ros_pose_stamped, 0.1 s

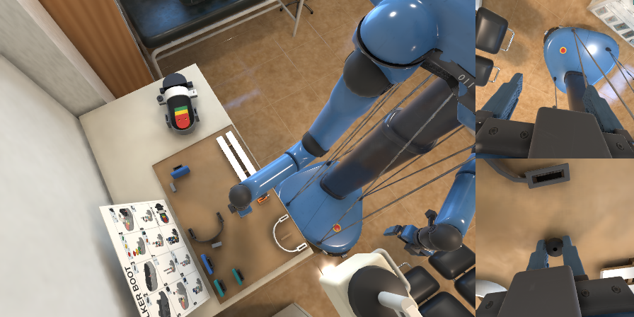R 420 -314 25, 0 0 -100, -36 -93 0, 25. L 166 216 104, 0 0 -100, 0 -100 0, 94. Base. Camera 563 -199 1121, -26 -22 -94, -63 78 -1
right_pose: {position: {x: 0.4197, y: -0.3137, z: 0.0251}, orientation: {x: -0.983, y: 0.182, z: 0.001, w: 0.002}}
right_gripper: {position: 0.0250}
left_pose: {position: {x: 0.1655, y: 0.2158, z: 0.1044}, orientation: {x: -1.000, y: 0.000, z: 0.000, w: 0.000}}
left_gripper: {position: 0.0940}
base: {forward: 0.0000, left: 0.0000, turn_left: 0.000}

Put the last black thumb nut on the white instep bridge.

right_pose: {position: {x: 0.4200, y: -0.3138, z: 0.0427}, orientation: {x: -0.983, y: 0.182, z: 0.001, w: 0.002}}
right_gripper: {position: 0.0000}
base: {forward: -0.0001, left: 0.0002, turn_left: 0.000}
